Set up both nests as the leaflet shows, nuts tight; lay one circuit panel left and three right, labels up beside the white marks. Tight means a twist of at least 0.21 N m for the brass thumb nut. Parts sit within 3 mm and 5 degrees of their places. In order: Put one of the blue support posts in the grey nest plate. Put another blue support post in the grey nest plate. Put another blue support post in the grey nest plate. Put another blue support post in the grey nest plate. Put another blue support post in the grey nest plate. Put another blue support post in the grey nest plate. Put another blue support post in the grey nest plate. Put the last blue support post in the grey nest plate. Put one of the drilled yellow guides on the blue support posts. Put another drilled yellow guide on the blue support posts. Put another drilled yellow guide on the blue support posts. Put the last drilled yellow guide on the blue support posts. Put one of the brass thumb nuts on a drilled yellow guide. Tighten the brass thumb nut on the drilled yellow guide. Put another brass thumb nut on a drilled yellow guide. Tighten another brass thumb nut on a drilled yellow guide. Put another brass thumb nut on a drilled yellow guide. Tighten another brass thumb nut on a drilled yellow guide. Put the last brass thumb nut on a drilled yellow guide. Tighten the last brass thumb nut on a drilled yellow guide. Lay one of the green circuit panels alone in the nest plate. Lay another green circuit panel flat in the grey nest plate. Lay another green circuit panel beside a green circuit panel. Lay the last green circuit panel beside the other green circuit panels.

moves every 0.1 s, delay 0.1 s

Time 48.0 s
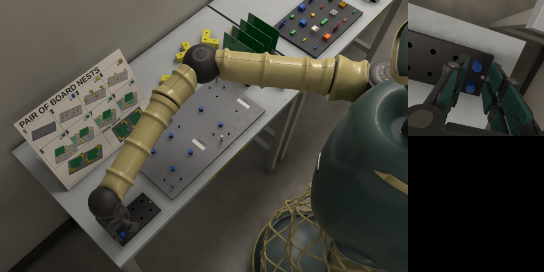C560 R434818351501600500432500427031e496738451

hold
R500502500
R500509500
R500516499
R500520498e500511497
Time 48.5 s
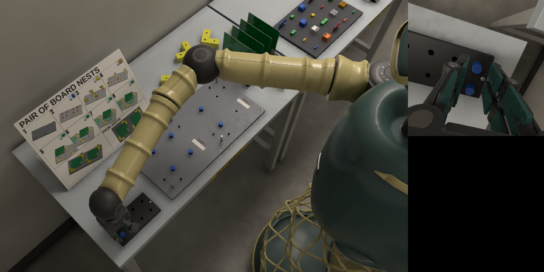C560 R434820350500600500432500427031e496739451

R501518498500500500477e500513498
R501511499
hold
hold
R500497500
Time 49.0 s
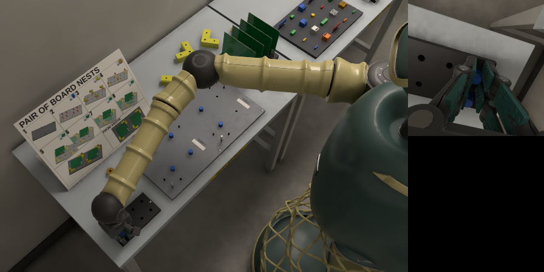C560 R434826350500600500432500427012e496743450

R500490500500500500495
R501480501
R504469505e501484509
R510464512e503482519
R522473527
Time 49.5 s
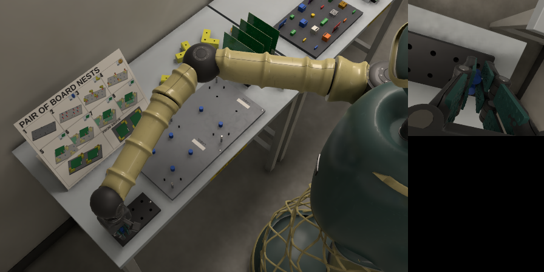C560 R435816351500600500432500427011e497738452

R532486541e513485550
R537496549e517493556
R538499550e520498556
R538499549e522496553
R539500549e525494552
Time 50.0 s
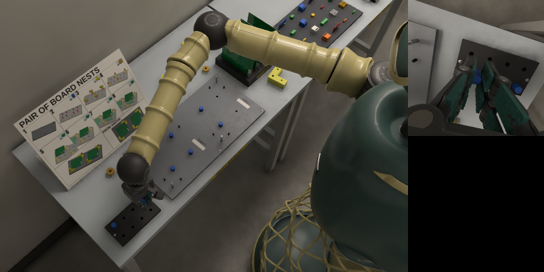C560 R453810374499600499432499427011e504731478

R539501550e528497552
R539501551e531498551
R539501550e534497550
R540501550e537497549
R539500549e540497548
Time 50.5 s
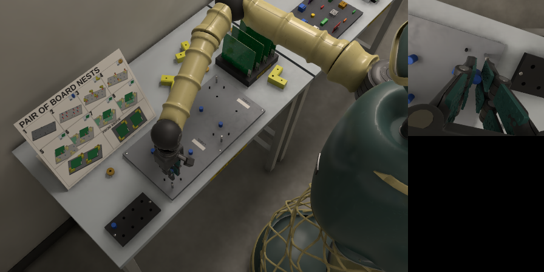C560 R474810400499600499432499427011e521729506

R539501550e543499546
R539501550e546500544
R539500550e550499543
R539500550e554499542
R540501551e557501538
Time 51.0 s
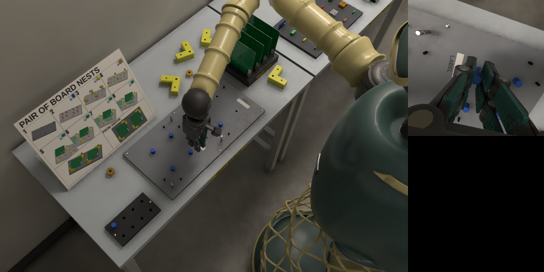C560 R495810427500600499432499427011e546728530

R540501551501500499500e561502536
R539501550e563503532
R538500549e567501530
R539501549e571504526
R538502547e571507521
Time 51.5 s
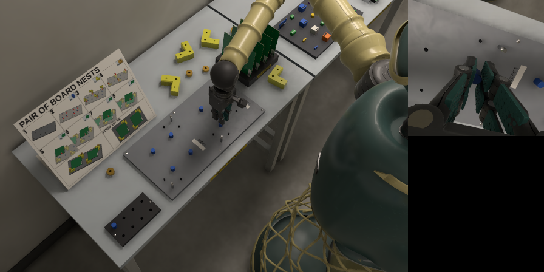C560 R516810453500600499432499427011e580729549

R534504543e568508517
R524510531
R515517519
R506521509
R502524503
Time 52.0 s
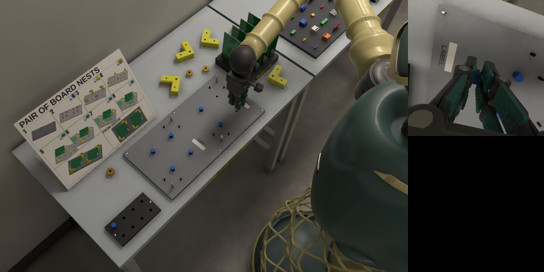C560 R530815470500600499432500427011e609733556

R500520500
R500516499
R500513499
R500510500
R499506500
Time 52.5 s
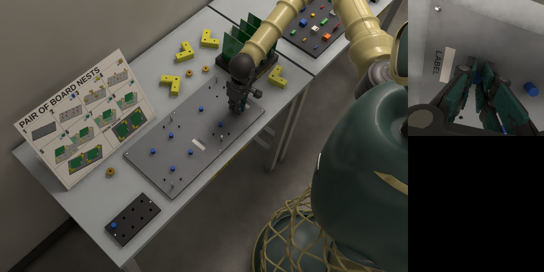C560 R530825470501600499432500427011e608736556

hold
hold
R500500501500500500519
hold
hold
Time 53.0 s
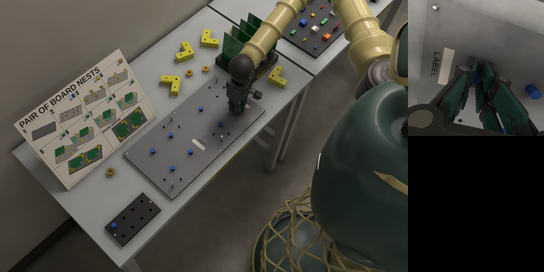C560 R530826470501600499432500427015e608736556

hold
hold
R500494499
R500487499
R497478496e498496499
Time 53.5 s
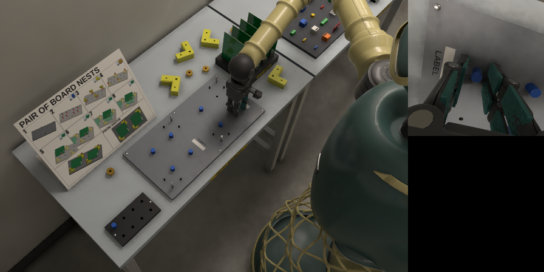C560 R530824471501600499432500427030e608736556

R493470491e493492499
R482474480e471491495
R470485466e447492490
R462495457e431494483
R459499455e429496478
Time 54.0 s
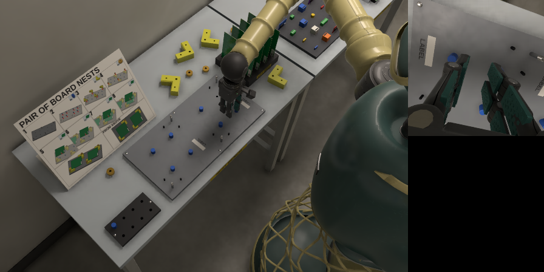C560 R520814460501600499432500427030e596732554

R460500454e432496475
R460500454500500501500e436497472
R460499454e439497468
R460500455e444499467
R460500455e447502464
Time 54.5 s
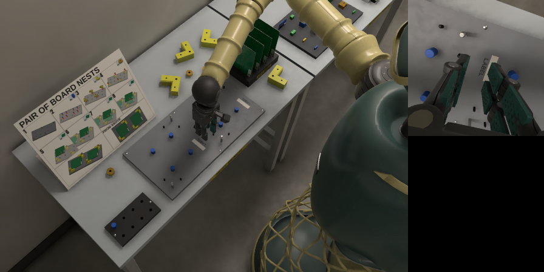C560 R498813436501600500432501427030e560730540

R460500455e450501462
R459500454e453501461
R459500455e457501460
R461501455e460503459
R460499456e463503458
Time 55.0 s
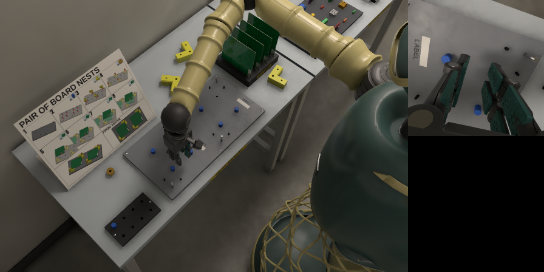C560 R476814412501600500432501427030e532730519

R459499455e465502456
R460501456e467504454
R460500456e470504454
R460501456e472506452
R460500456e474506450
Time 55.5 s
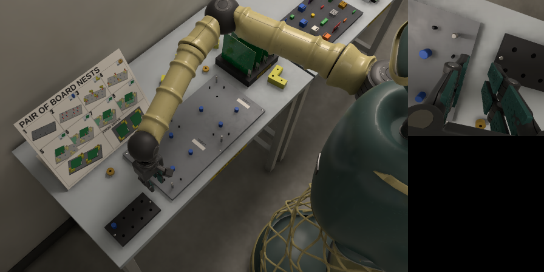C560 R455814388501600500432501427030e513732494

R459499456e477506450
R459500456e479507448
R460502456e481508446
R464503461e485506450
R471504469e490505459
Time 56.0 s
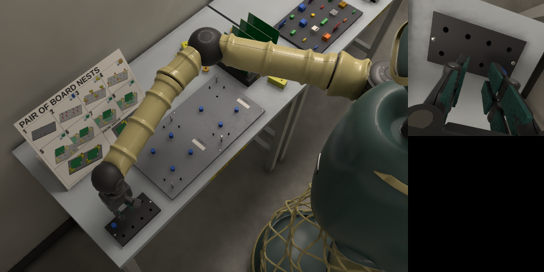C560 R433814364502600500432501427030e500736465

R480507480e493506473
R490509492e498505488
R497509500e500506499
hold
hold
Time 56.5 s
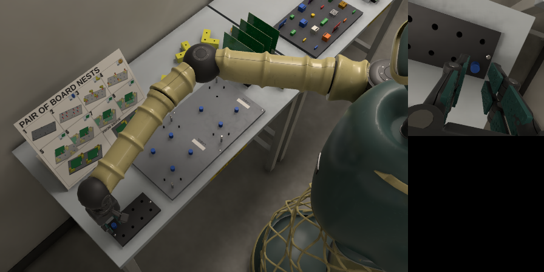C560 R426818357501600500432500427030e497738452

hold
R500502500
R500509500
R500516500
R500519500
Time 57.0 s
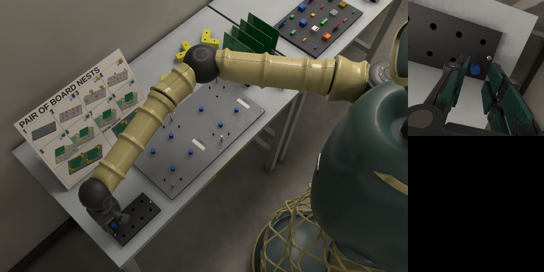C560 R426820357500600500432500427030e497739452

R500518501500500500477e501511500
R500511501
hold
hold
R500499500
R500491500500500500495
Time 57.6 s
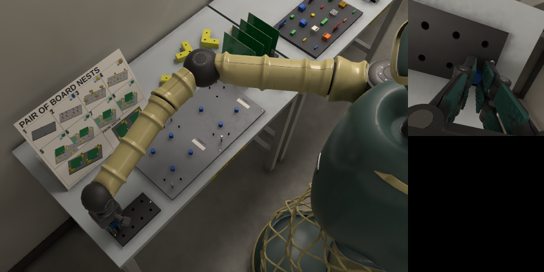C560 R426826357500600500432500427012e497743451

R501481501
R504469505e500484511
R509464512e503482519
R518472528
R527484543e514486551
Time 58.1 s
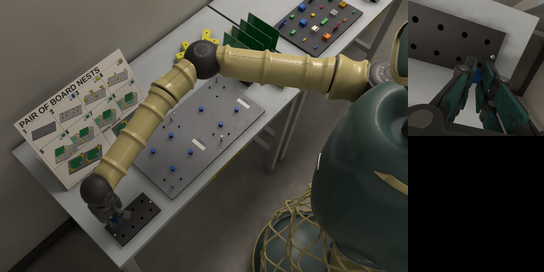C560 R427815360500600500432500427011e497736456

R532494552e519493559
R534499554e523497560
R535500554e526496559
R535500553e527497554
R535500554e531495554
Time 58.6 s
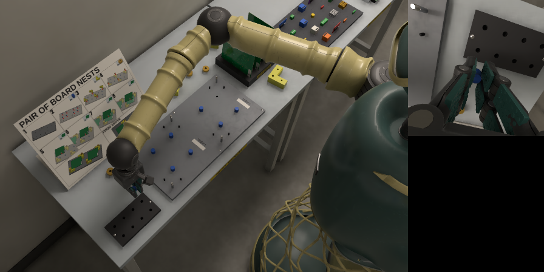C560 R444811385499600500432499427011e508732486

R535501554e534497553
R534500554e537497552
R535500554e539497549
R535502554e541498546
R535501554e545499546
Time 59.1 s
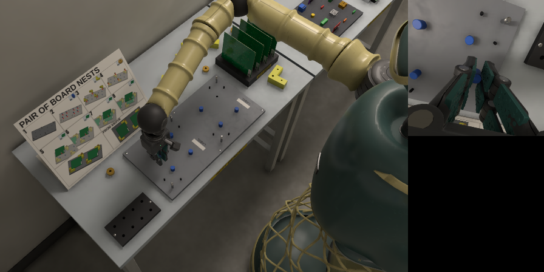C560 R463810414499600499432499427011e527730514

R535500554e548499544
R535501554e551499542
R535501554e553499538
R535500554e556500536
R535500553e557502533
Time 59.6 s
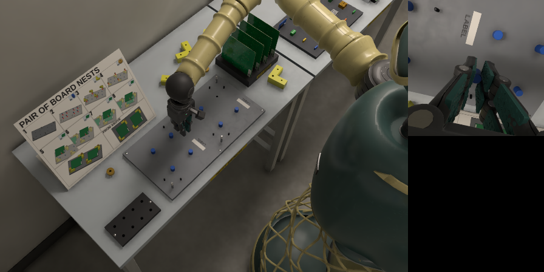C560 R482810443500600499432499427011e554729537

R535499554e561501531
R535500554e561502526
R535501553e563504523
R533501552e561503518
R531503547e557504514
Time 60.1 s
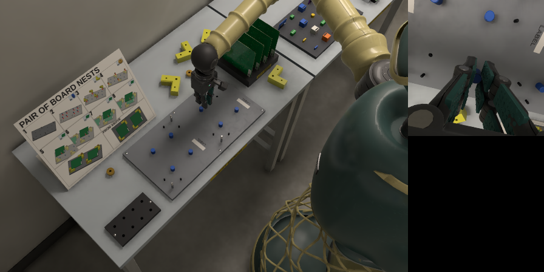C560 R501810471500600499432499427011e588730552

R523508535e542505509
R514515522e525507505
R506522510
R501524503
R500521500
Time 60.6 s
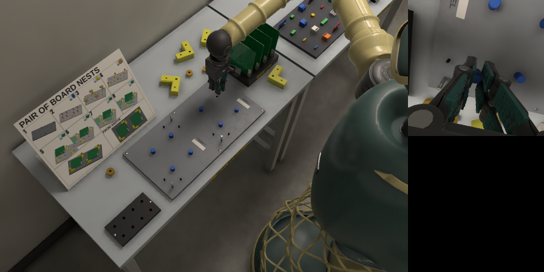C560 R511816487500600499432500427011e607733556

R500516500
R501513499
R500511499
R499508500
R499503500
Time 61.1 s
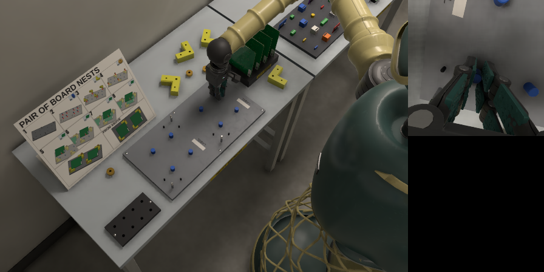C560 R512825487501600499432500427011e605735556

hold
hold
R500500500
hold
hold
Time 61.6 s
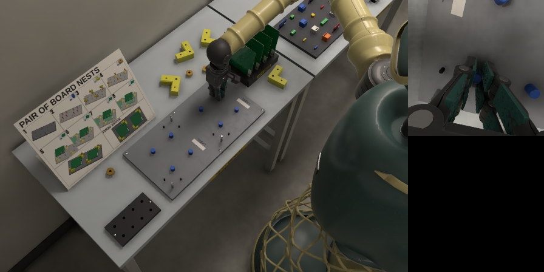C560 R512826487501600499432500427011e605735556

hold
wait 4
R500500500500500500519
hold
hold
hold
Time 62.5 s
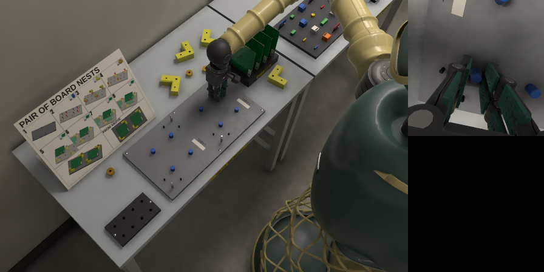C560 R512826487501600499432500427030e605735556

R500498499
R500491499
R499483500
R496474505501501500500
R492471514501504500506
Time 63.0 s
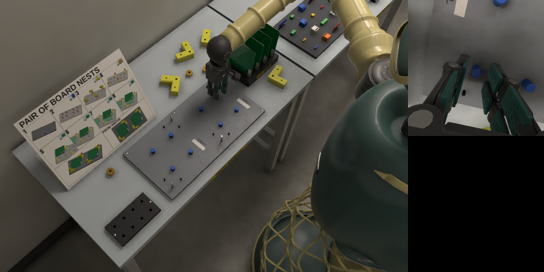C560 R511821488500600499432500427031e606734556

R485478529500511500500
R477488543500517500511e506499501
R474495551500520500500e504502501
R475498553500520500506
R479498553500520500500
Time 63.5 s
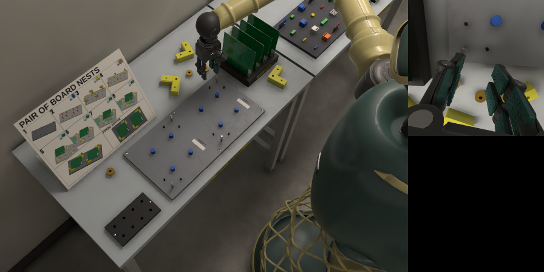C560 R501813508501600499415500447046e609732556

R483498555501520500500
R488497557501521501500
R495498558501520501500e509502501
R502498558501520501500e515505502
R507497558501520500505e516505502
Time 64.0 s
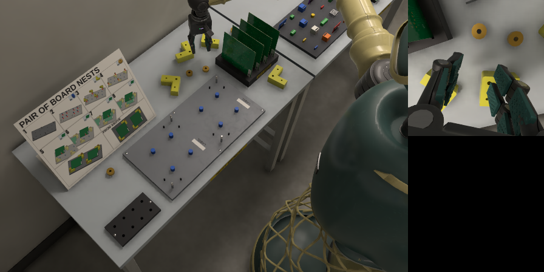C560 R495812539500600499402500482049e611731557

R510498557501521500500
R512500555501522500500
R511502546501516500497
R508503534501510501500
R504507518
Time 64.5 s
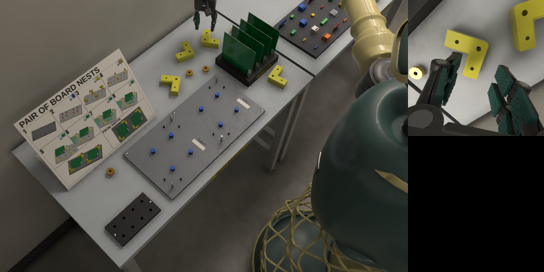C560 R500812567500600499401500516051e618732557

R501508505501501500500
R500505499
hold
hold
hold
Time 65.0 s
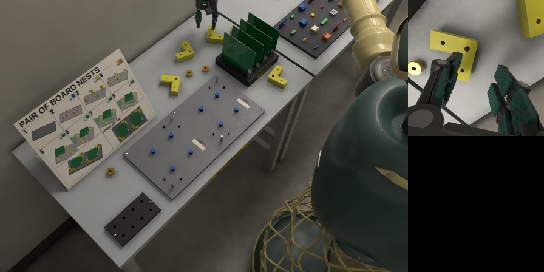C560 R501815571500600500402500519051e618733557

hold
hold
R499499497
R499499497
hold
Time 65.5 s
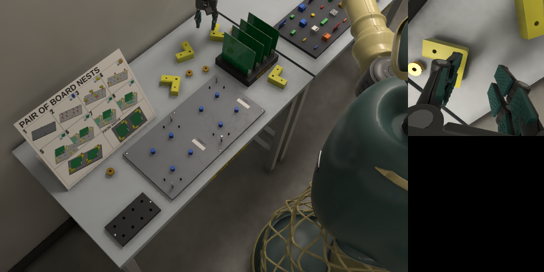C560 R501815570500600500402500519051e618733557

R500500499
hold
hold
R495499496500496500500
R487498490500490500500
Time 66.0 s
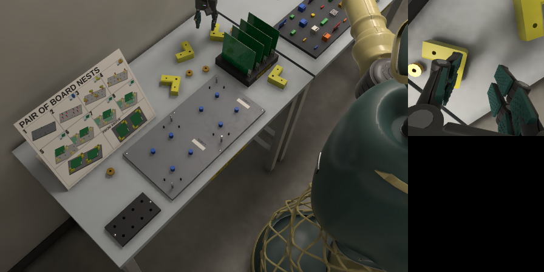C560 R500814569500600500402500518051e618733557

R475495479500481500500
R466493470501474500500e470500497
R463492467501472500500
R466494468500473500500
R475496476500480500500
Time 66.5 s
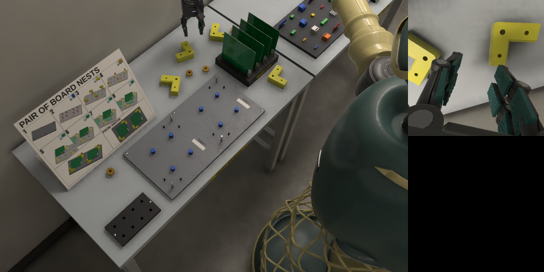C560 R485812557500600500403500477051e605732556

R485500485500488500500
R493506493500495500500
R498511499
R501509502
R501504502
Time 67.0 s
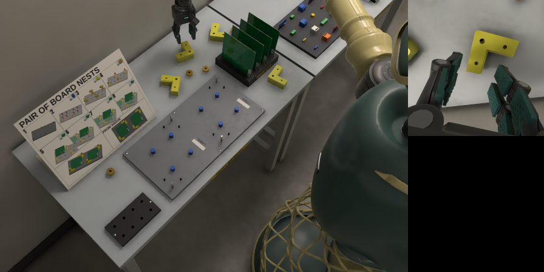C560 R479814552500600500408500462051e597732554

hold
hold
hold
hold
R500506497500498500500
